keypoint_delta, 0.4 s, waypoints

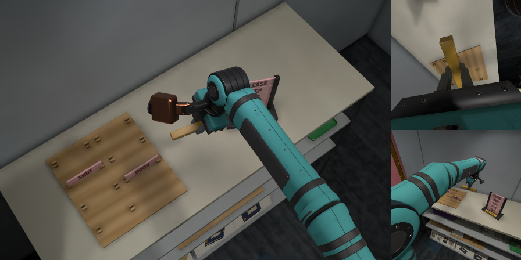R 33 1221 654, -30 95 4, 39 16 -91, 20. Camera 2244, 2 89 46, 100 -2 0

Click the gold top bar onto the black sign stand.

R635468628511505472490495507
